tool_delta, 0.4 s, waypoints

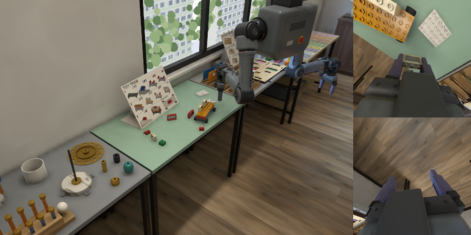R 1125 1003 1936, 0 100 0, 34 0 -94, 94. L 307 984 1784, 0 100 0, 16 0 99, 47. Base. Camera 1080, 0 54 84, 100 0 0

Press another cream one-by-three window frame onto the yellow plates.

R500500500 L552429491500500529490 B500500500
